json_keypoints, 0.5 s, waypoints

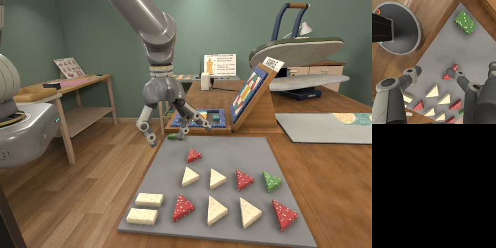R 474 -38 79, 1 1 -100, 99 15 1, 60, tips 0 -43 176, 30 124 157, 0 40 178, -30 125 156. Base. Camera 365 -609 340, 26 89 -36, 95 -30 -4
{"arm": {"points": [472.6, -38.5, 199.2, 434.1, -44.0, 78.8, 513.0, -31.7, 79.5], "thumb": [0.0, -42.8, 176.1], "index": [30.3, 124.4, 157.0], "middle": [0.0, 40.4, 178.4], "ring": [-30.3, 125.1, 156.5]}, "base": [0.0, 0.0, 0.000]}

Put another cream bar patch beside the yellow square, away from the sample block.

{"arm": {"points": [398.8, -199.1, 182.9, 361.5, -184.0, 62.9, 436.4, -213.6, 62.9], "thumb": [0.0, -43.2, 176.2], "index": [30.3, 124.2, 157.2], "middle": [0.0, 40.1, 178.4], "ring": [-30.3, 125.0, 156.3]}, "base": [0.2, 0.0, 0.000]}
